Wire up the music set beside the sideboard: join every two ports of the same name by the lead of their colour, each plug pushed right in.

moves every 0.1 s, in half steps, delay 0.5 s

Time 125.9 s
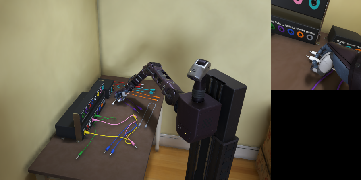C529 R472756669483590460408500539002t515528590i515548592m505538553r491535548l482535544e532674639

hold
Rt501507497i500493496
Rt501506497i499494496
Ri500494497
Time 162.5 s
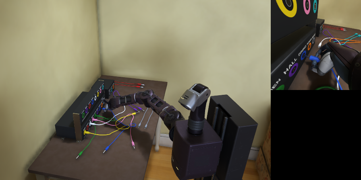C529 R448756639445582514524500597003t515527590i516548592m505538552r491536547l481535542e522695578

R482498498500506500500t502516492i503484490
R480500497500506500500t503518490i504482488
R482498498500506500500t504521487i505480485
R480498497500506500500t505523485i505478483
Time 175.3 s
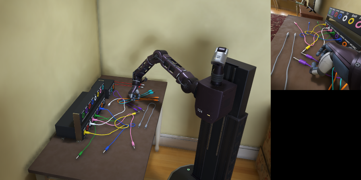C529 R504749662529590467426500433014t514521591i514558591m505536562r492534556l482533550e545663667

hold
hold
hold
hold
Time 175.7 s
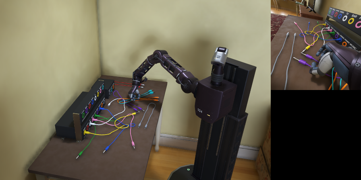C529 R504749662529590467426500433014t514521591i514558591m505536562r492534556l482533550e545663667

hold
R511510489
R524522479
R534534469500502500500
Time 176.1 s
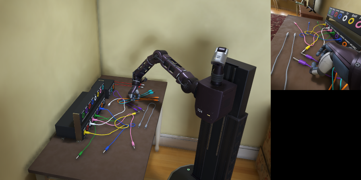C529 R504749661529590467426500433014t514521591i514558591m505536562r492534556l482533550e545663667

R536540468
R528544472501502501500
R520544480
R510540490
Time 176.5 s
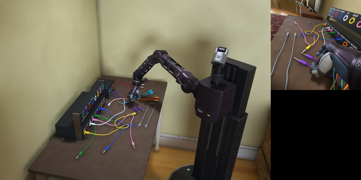C529 R505750660529590467426500433014t514521591i514558591m505536562r492534556l482533550e545663667

R504532496
R501520499
hold
hold
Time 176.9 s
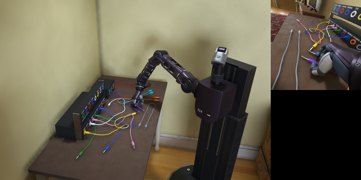C529 R511758655529590467425500434014t514521591i514558591m505536562r492534556l482533550e546664668

R500500497
hold
hold
Ri500501501
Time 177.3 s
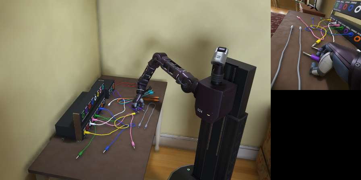C529 R512764654528590467425500434013t514521591i514558591m505536562r492534556l482533550e545669668

hold
Rm499501501
R500500497t501510500i501495500m500500501
R499500496
Rt500503500i500494500
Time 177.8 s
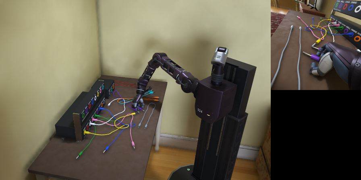C529 R512764654528590467425500434013t514521591i514558591m505536562r492534556l482533550e545669668

R500500494t500499500i500500499
R500502494
Rt500501500
R499502496500498500500t500502499
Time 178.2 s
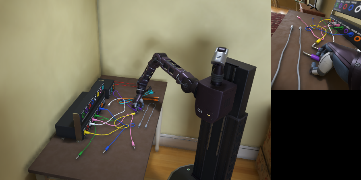C529 R512764654528590467425500434011t514523591i514557592m505537562r492534556l482533550e545669668

Rt500503500
Rt500500499i500499500
Rt500504498i500495499m500500499r500500498l501500499
R500492497t501507496i501492497m500500497l501500498
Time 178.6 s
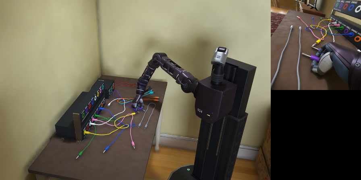C529 R512764654528590467425500434005t515527591i515554591m506536562r492534556l482533550e544669668

R500474497t501508496i502492496r500500497
R501460499t501508496i502492496m500500497l500500498
R501456499m500500497r500500498l500500498
R500464497r500500498
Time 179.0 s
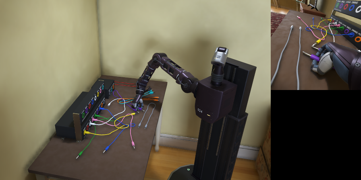C529 R512764654529590468426500433004t515528591i515554591m506536562r492534556l482533550e544669668

R500480497t501508497m500500497r500500498l500500498
Rr500500498
hold
Rm500501498r500500498l500501498
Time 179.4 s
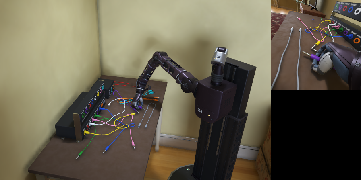C529 R512760654529590468425500433001t515530589i516552590m506536559r492534553l482533548e545666668

hold
hold
R500480497t502510495i501490495r500501499l500501499
R500462497500502497500t502516491i502485492
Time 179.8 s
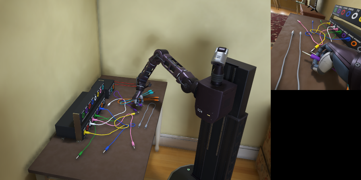C529 R512756653529590468426500433001t515531589i516552590m506536555r492534550l482533545e546662667

R500452497t503517490i503484491
R500458497i503483491r499501499
R500474500t503517490i504483490
R500488500m500501499r500501499
hold
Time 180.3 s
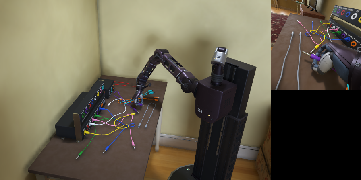C529 R511754653529590467425500433001t515531589i516551590m506537553r492534548l482535543e547661667

hold
hold
B502501499
B507505495
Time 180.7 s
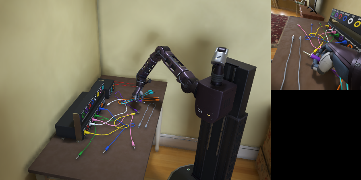C529 R512747653530590467425501434000t515531589i515551591m506537553r491535547l482535543e548655665

B514511488
B522518482
B530524476
B537528471
B542532466
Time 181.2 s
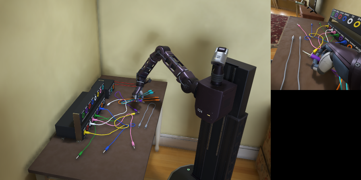C529 R511747654530590467425501434001t515531589i515551591m506538552r492536547l482535543e548655665

B547535463
B552539459
B555541456
B557543454
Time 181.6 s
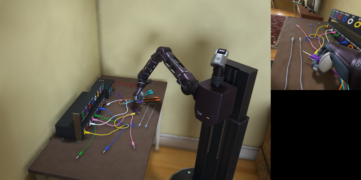C529 R513747649528590466422500438001t515531589i515551591m506538552r492536547l482535543e550655658

B558543454
B559543454
B557542455
B554540457
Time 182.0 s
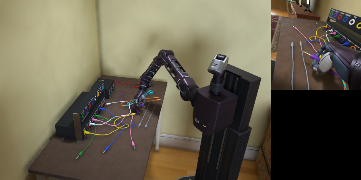C529 R513747637524590463416500446001t515531589i515551591m506538552r492536547l482535543e551655643

B551538459
B546535463
B541531468
B534526473
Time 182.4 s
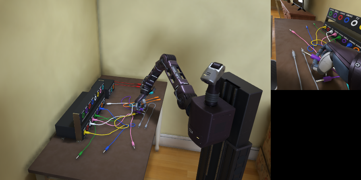C529 R513747623519590460409500458001t515531589i515551591m506538552r492536547l482535543e551655624

B527521478
B519516484
B512510490
hold
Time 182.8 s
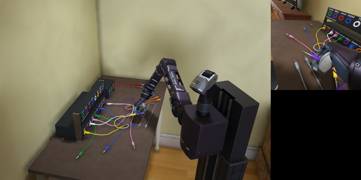C529 R511747610514590458405501469001t515531589i515551591m506538552r492536547l482535543e549656607

hold
hold
hold
hold
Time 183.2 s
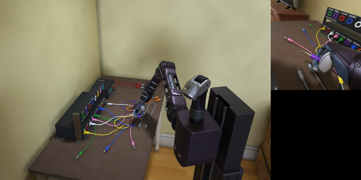C529 R509747603511590457403501476001t515531589i515551591m506538552r492536547l482535543e547656597

hold
hold
R499500499500502500500
R493500501500508500500
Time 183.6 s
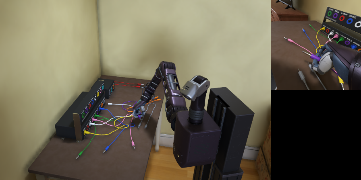C529 R509747603511590457403501476001t515531589i515551591m506538552r492536547l482535543e547656596

R487498504501516499500
R479498507500528497500
R473498510501536496500
R467500513501542496500
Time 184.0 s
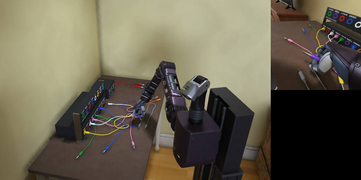C529 R509747603511590457403501476001t515531589i515551591m506538552r492536547l482535543e547655596

R467500513501542496500
R467500513499542496500
R469500514499542496500
R467500513499542496500
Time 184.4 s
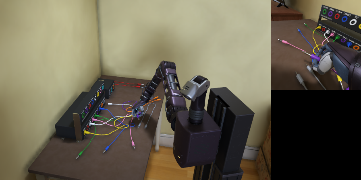C529 R506747604506590456401502489001t515531589i515551591m506538552r492536547l482535543e547655596

R469498511500540497500
R469498511500540497500
R469498511500540497500
R469500511497542497500
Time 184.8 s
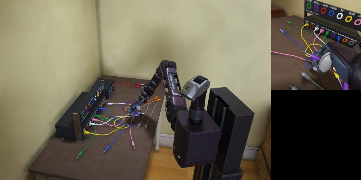C529 R499747607497589455402505517001t515531589i515551591m506538552r492536547l482535543e548653595

R469500511497542497500
R467500513497542497500
R467500513497542497500
R467498513497542497500
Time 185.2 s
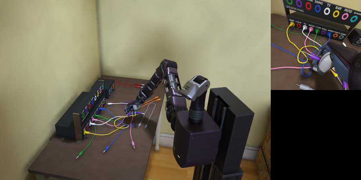C529 R493747610487589457410508543001t515531589i515551591m506538552r492536547l482535543e549653595

R469498511497540497500
R470500510497540497500
R469500511499542499500
R467500513499542499500
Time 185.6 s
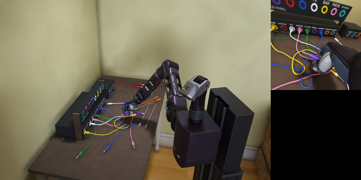C529 R486747613477589460426511567001t515531589i515551591m506538552r492536547l482535543e551654596

R467500513497542497500
R467502513497542497500
R467504510496542499500
R467504510497540500500
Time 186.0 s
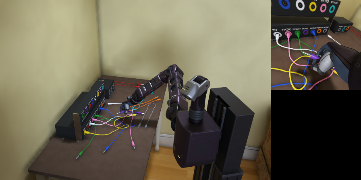C529 R480747615468588465447514584001t515531589i515551591m506538552r492536547l482535543e559664600

R467506510497540500500
R466508511497540500500
R466508511497540500500
R459510513497538500500
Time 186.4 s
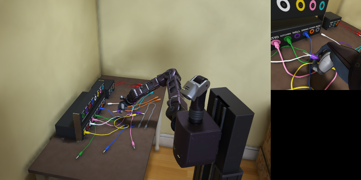C529 R473747618461588474473516595001t515531589i515551591m506538552r492536547l482535543e557671602

R453514512497534500500
R445522512499526501500
R442526512499516501500
R443524511500508500500t503516491i504483488
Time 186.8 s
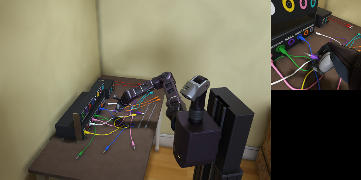C529 R467749621455588483500519598001t515531589i515551591m506538552r492536547l482535543e550677603

R453520510
R473512504
hold
hold
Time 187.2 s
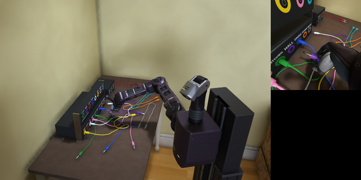C529 R457752624452587491520521596001t515531589i515551591m506538552r492536547l482535543e539685602

hold
hold
hold
hold
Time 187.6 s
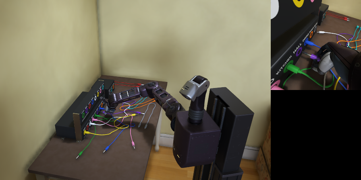C529 R449756626452587492522521595001t515531589i515551590m506538552r492536547l482535543e530692599

hold
hold
R500498500
hold
hold
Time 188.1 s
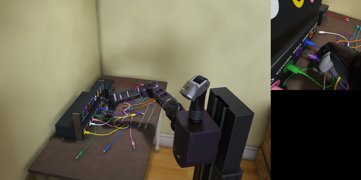C529 R450756626452587492522521595001t515531589i515551590m506538552r492536547l482535543e530692599

hold
R499498496500500497500
R496498496499500493500
R494498497497500491500
R493498499497500489500
R492498500499500490500
R490498499499500493500
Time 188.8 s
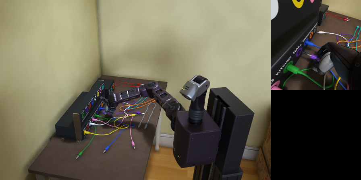C529 R450756627452587492522521595001t515531589i515551590m506538552r492536547l482535543e530692599

R489498500499500496500
R487498501500500500500
R490500501504502513500
R496500501508506526500
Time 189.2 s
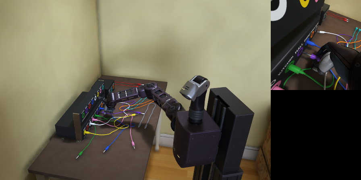C529 R449756626458590490523521595001t515531589i515551590m506538552r492536547l482535543e527693598

R501498499510508533500
R501498496508506531500t503518489i504484490
R500498497504504521500t503516491i503485492
Rt503517490i503484491
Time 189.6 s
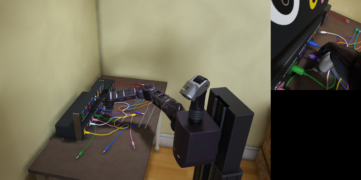C529 R446756627459591490524521595001t515531589i515551590m506538552r492536547l482535543e524695597

Rt504518489i504483490
hold
hold
hold
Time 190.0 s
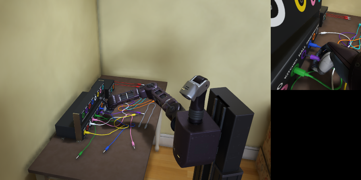C529 R445756627442581497523520595001t514531590i515551590m506538552r492536547l482535543e528693599

R500496494501504501500t504521486i504480487
R499494490501506501500t505524482i505477483
R493494493
R486496497t505524481i505476482
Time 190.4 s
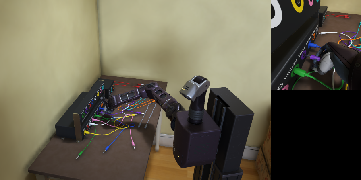C529 R445756627440580497524521595001t514531590i515551591m506538552r492536547l482535543e529693599

R483496500500502500500
R482496498499504501500
R480496500500506503500
R480496500501506501500
R482496498501506501500
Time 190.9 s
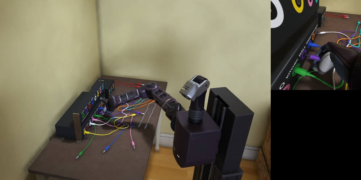C529 R445756627440580499526521594000t514532590i515552591m506538552r492536547l482535543e529693599

R480496500501506501500
R477498500501506501500
R475498500500506500500
R476498498500506500500
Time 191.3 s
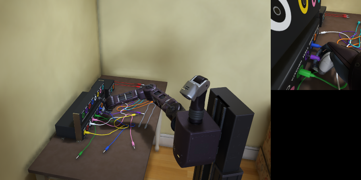C529 R442755627440580500529521593000t513532590i515552591m506538552r492536547l482535543e526695597

R477496497499506501500
R479496496500510503500
R479496496500510503500
R480496497501502501500
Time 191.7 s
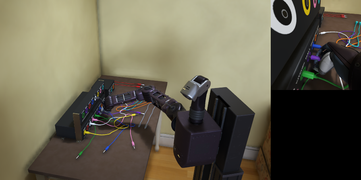C529 R440755628440580504533521592000t511532590i515552591m506538552r492536547l482535543e523697596

R482494498501492501500
R482496498501486501500
R483498500499484501500
R486498497
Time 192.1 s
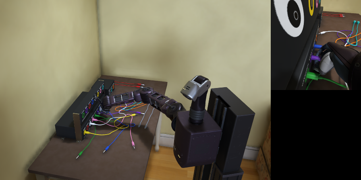C529 R438755628441580506538521590000t510533589i515552591m506538552r492536547l482535543e520699594

R490498496499496501500
R490498493501500501500
hold
Rt510523482i506475481
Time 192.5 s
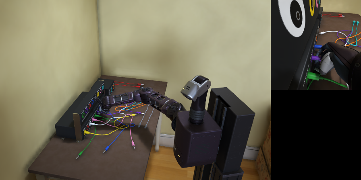C529 R438755628441580506537520591000t509533589i515552591m506538552r492536547l482535543e520699594

hold
hold
R497498494t509521485i506477484m500499501r500500501
R504498496t507509495i503487492m500499504r500498502l500500501
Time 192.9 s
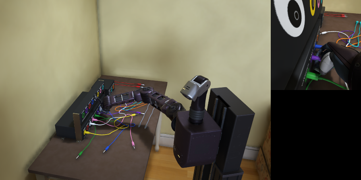C529 R438755628440580504534521592000t509533589i515552591m506538552r492536547l482535543e521698595

R504498496t505495501i500500499m500500506r500499504l500499504
Rt504488501i499506500m500499508r500499507l500498504
Rt503488501i498507500m500499507r500499507l500499503
R501498496t501491500i498505499r500500506
R507486499t500497500i499502500m499500504l500500501
